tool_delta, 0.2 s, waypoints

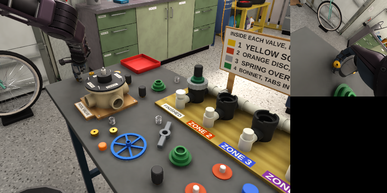R -334 456 914, 0 100 0, -48 0 87, 17, tips 13 22 104, 20 52 105, 5 52 105, -8 36 47, -18 35 42. Base. Camera 471, -2 53 85, 100 5 0

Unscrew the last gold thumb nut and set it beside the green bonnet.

R500500500500500500504t500497500i500503500m500502500r500499500l500500500 B500500500
